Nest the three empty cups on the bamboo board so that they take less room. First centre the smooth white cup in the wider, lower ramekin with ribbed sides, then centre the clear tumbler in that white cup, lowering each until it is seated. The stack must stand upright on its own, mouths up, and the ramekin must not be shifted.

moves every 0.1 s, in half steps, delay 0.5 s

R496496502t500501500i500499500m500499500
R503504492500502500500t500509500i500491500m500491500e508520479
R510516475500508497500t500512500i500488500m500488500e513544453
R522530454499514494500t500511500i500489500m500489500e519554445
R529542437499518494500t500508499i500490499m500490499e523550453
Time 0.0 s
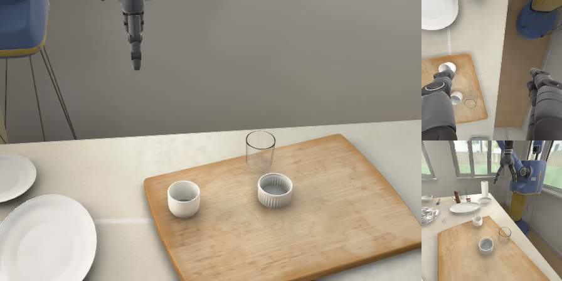C538 R456725630500600500488500599152t500408677i515590678m485590678e345617629

R532548430497520493500t500507500i500489500m500489500
R536550425496522492500t500506500i500489500m500489500
R538552422496522492500t500506500i500489500m500489500
R536554420496522492500t500507500i500496500m500496500
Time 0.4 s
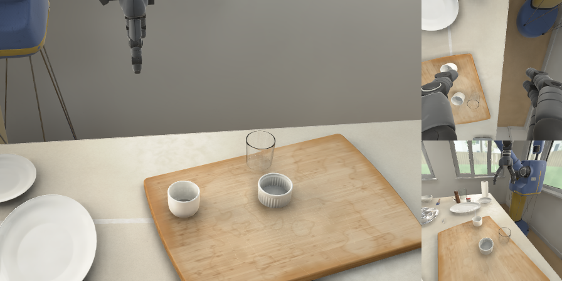C538 R459729624502600500494500600136t500420677i515578679m485578679e347623622

R538552422496524492500t500507500i500496500m500496500
R536552420496524492500t500501500i500499500m500499500
R537554419497524490500t500503501i500493500m500493500
R539554420497522490500t500501500i500499500m500499500
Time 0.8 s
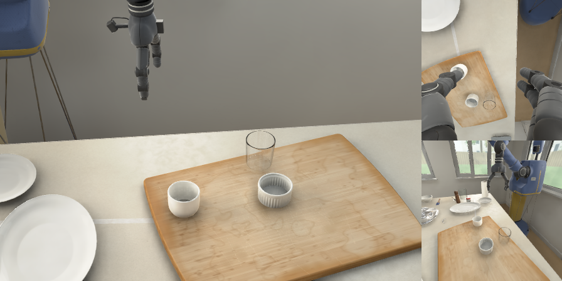C538 R467741608506600499510501600116t500428677i515566678m485566678e353633614

R538552422496522492500i500499500m500499500
R538552422494524491500t500511500i500494500m500494500
R535558426495522489500t500503500i500501500m500501500e533554474
R529566435497522490500t500506500i500497500m500497500e531558473
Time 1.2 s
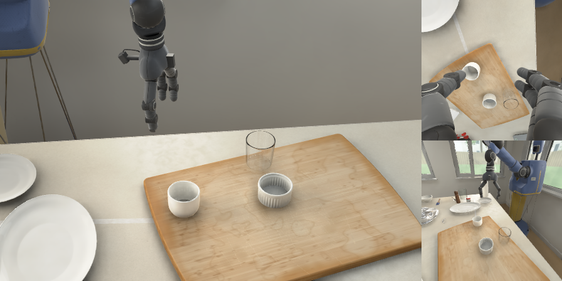C538 R476753589510599496527501596107t500432677i515562678m485562678e359643606

R521566453496520492500t500497499i500504500m500504500
R511560474496516492500
R503544492496510495500
R497524500498506496500
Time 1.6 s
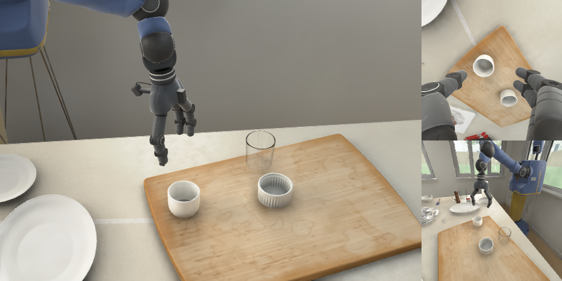C538 R484767572514599493543501590095t500440677i515557678m485557678e366654601

R498508503
R498500503498502499500
hold
hold
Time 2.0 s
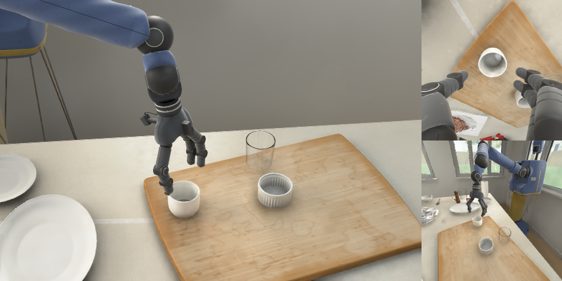C538 R488780565517598490554500584101t500437677i515561678m485561678e369663597

hold
hold
hold
R495492504
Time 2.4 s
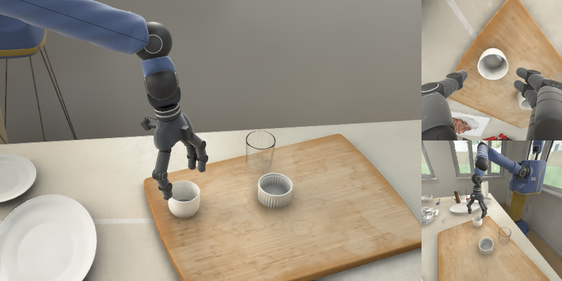C538 R488782565517598488555500583102t500437676i515561678m485561678e369664596

hold
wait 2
R498506503t500503500
R497516505t500508500i500497500m500497500
R495528504t500504500
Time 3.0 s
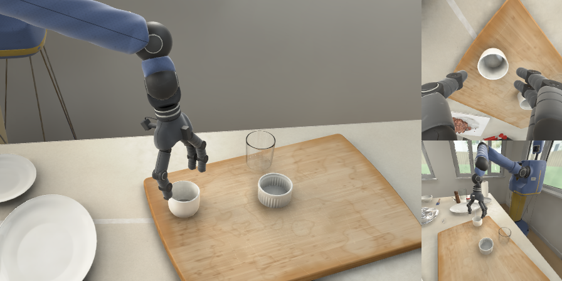C538 R487781565517598488555500583102t500437676i515561678m485561678e368664596

R496534502t500505500i500496500m500496500
R496532502t500512500i500491500m500491500
R496526502t500500501i500498500m500498500
R498520503t500506500i500493500m500493500
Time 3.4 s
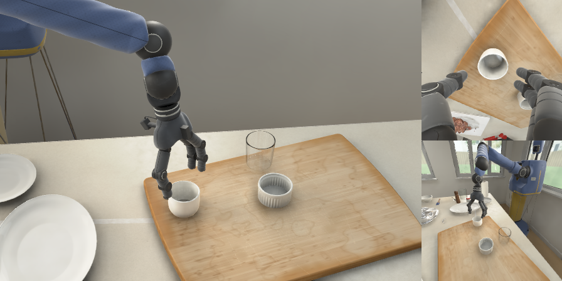C538 R487782565517598488555500583101t500437676i515561678m485561678e368665596

R498510503t500492500i500504500m500504500
R496502502
hold
hold
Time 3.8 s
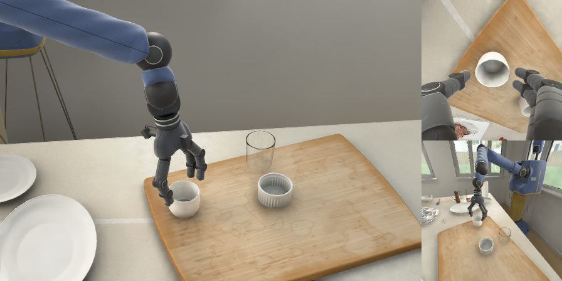C538 R487789565517598488555500583089t500445677i515557678m485557678e369669594

hold
Rt500504500i500496500m500496500
Rt500512500i500489500m500489500
Ri500489500m500489500
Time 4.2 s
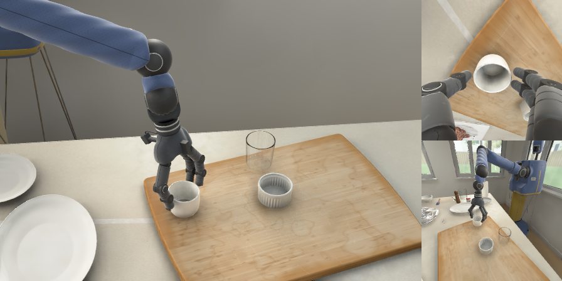C538 R487793565517598488555500583091t500443677i515556678m485556678e369671594

Rt500511500i500488500m500488500
Ri500494500m500500499
Rt500504499i500498499m500497499
Rt500509498i500496499m500492499
Rt500513498i500492499m500488499
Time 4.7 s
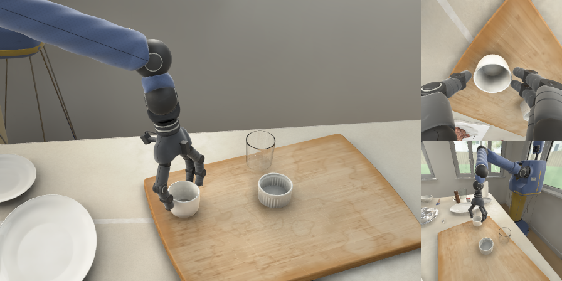C538 R487793565517598488555500583077t500450677i515549678m485550678e369671594

Ri500491499
Rt500515498i500489499m500486499
R498494503
R499486502
R499476502
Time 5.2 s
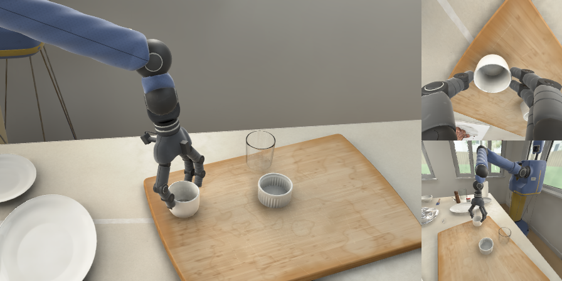C538 R487793565517598488555500583072t500453676i515546678m485549678e369671594

R504458505
R514442508
R538434512e541478519
R562440516
R571460518e572500519
R569482517
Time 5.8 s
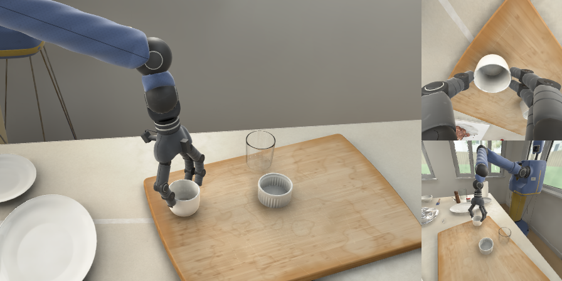C538 R487790565517598488555500583071t500453676i515545678m485548678e369669594

R566492514
R569490517e580488536
R571492521e588472552
R577492522e597468563
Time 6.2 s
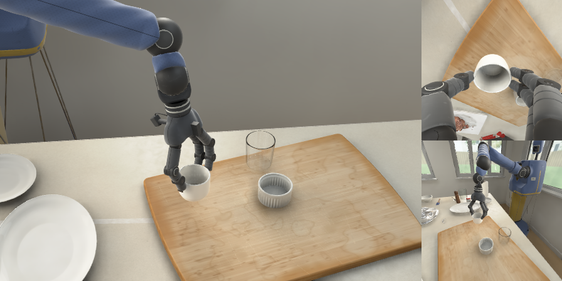C538 R498778568517598488555500583071t500453676i515545678m485548678e380664599

R584492523e601486561
R590492522e600510553
R591494520e595524549
R581496517
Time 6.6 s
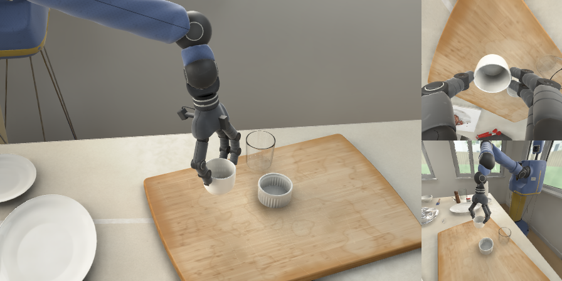C538 R513777570517598489555500583071t500453676i515545678m485548678e397660607

R563498515
R538502512
R515504506
R502502501
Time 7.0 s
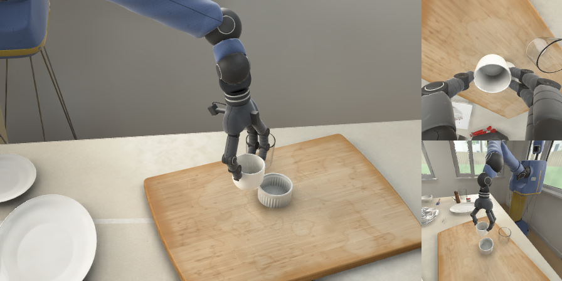C538 R533776575516598488555501583071t500453676i515545678m485548678e418658620

hold
hold
R498494503
hold
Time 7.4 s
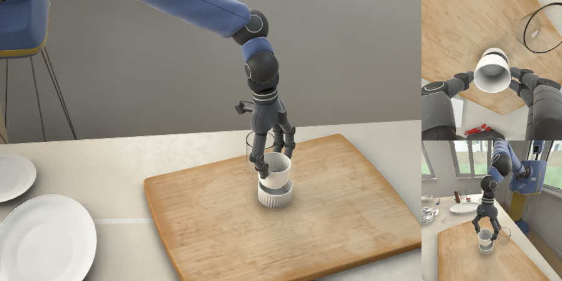C538 R546778577517598488555501583071t500453676i515545678m485548678e427661626

R498496503
R498498503
R498500503
R498504503
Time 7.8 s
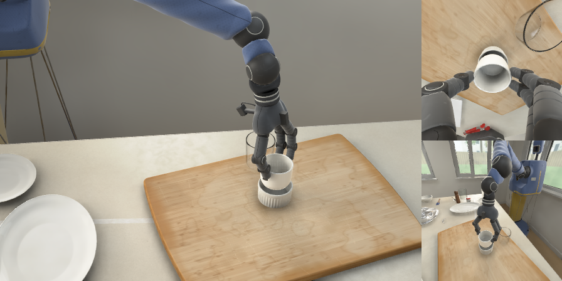C538 R546779577517598488555500584071t500453676i515545678m485548678e427661625

R498506503
R499506502
R497506500
R496506502
R496506502
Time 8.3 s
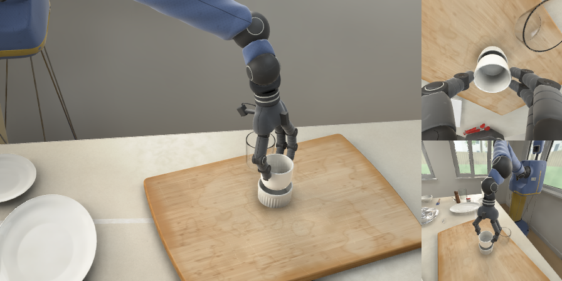C538 R546779577517598488555500583071t500453676i515545678m485548678e427662625

R498506503
R498506503
R496506502
R496506502
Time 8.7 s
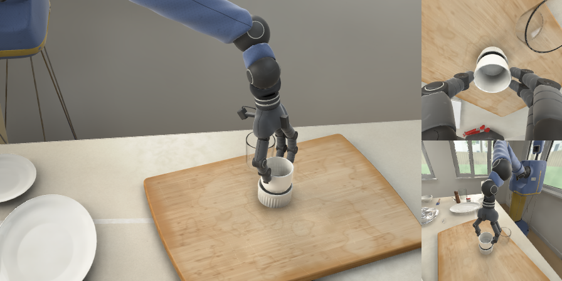C538 R546782577517598488555500583071t500453676i515545678m485548678e428663625

R496504502
R498502503
R499502502
R499502502
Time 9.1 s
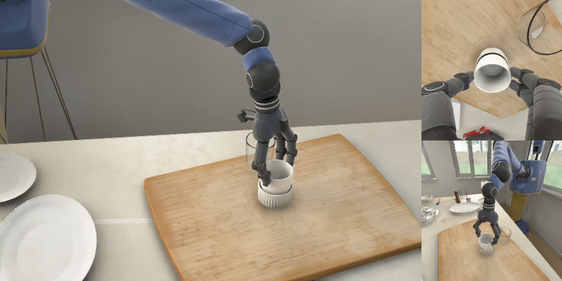C538 R546785577517598488555500583071t500453676i515545678m485548678e428665624

R496506502
R496508502
R497496500
hold
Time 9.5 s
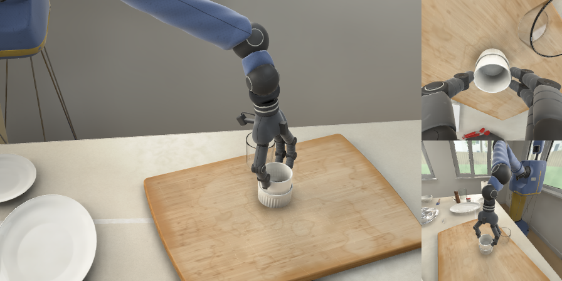C538 R546786577517598488555500583071t500453676i515545678m485548678e428665624

hold
hold
R496496502
hold
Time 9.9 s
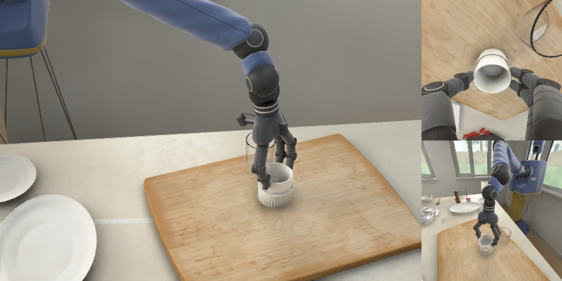C538 R546787577518598488555500583071t500453676i515545678m485548678e429666624

hold
Rt500513498i500491499m500488499
Rt500505500i500496500m500495500
Rt500499500i500501500m500501500
Rt500498500i500502500m500502500
Rt500497500i500503500m500503500
Rt500496500i500504500m500504500
Rt500489500i500511500m500510500
Rt500487500i500513500m500511500
